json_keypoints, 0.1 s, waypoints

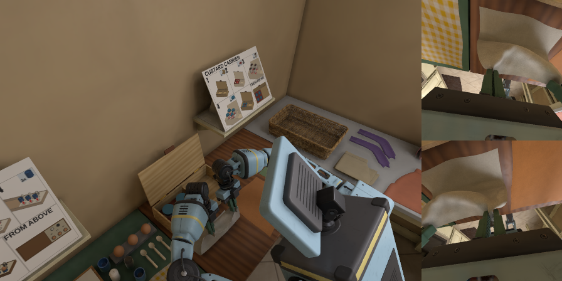R 480 5 152, -34 0 -94, 0 -100 0, 9. L 477 155 154, -34 -1 -94, 1 -100 1, 2. Base. Camera 87 597 1141, 51 -57 -65, -74 -67 0
{"right": {"points": [521.4, 5.1, 264.8, 480.3, 19.4, 152.0, 480.2, -10.1, 152.1]}, "left": {"points": [517.8, 156.5, 267.4, 477.3, 144.5, 154.5, 477.2, 166.5, 154.4]}, "base": [0.0, 0.0, 0.000]}

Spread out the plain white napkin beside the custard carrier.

{"right": {"points": [512.3, 5.9, 289.9, 463.0, 17.6, 180.4, 463.0, -7.6, 180.6]}, "left": {"points": [509.9, 154.8, 291.8, 460.5, 145.0, 182.4, 460.4, 165.0, 182.4]}, "base": [0.3, -0.3, 0.000]}
